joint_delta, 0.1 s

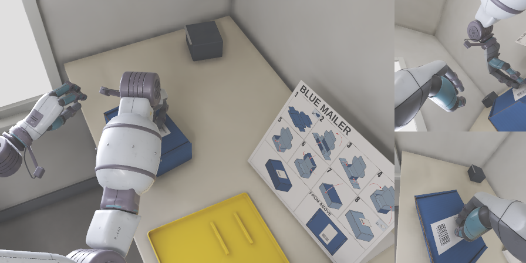R joints 51 17 -44 92 35 -82 11, 709 24 101, -13 -8 -99, 81 56 -15, 10, tips 22 43 154, 30 73 155, 5 73 154. L joints 8 31 -41 127 -74 -65 72, 556 159 186, 84 33 -44, -47 1 -88, 15, tips 21 -40 153, 29 -75 155, 6 -76 155. Torso joints 553. Base. Camera 290 -752 1141, 38 51 -77, 80 -60 0

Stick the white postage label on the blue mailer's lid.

R492505497515497492506499t500500500i500498499m500500500 L499500500498499500502499t500500500i500500500m500500500 B500500500
